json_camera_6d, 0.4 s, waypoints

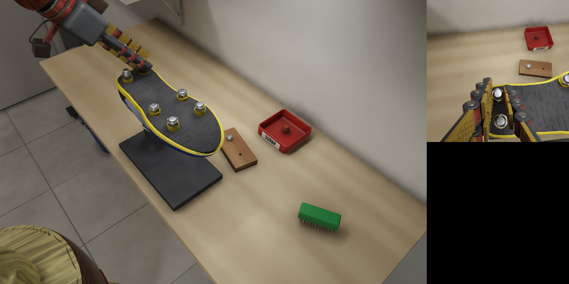R -148 -164 661, 49 28 83, 58 60 -55, 17. Camera 632, -1 -66 -75
{"arm": {"position": [-0.148, -0.164, 0.661], "rotation": [0.649, -0.750, -0.130, 0.582, 0.599, -0.549], "gripper": 0.017}}

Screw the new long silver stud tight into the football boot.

{"arm": {"position": [-0.149, -0.167, 0.663], "rotation": [0.803, -0.424, -0.419, 0.049, 0.748, -0.662], "gripper": 0.012}}
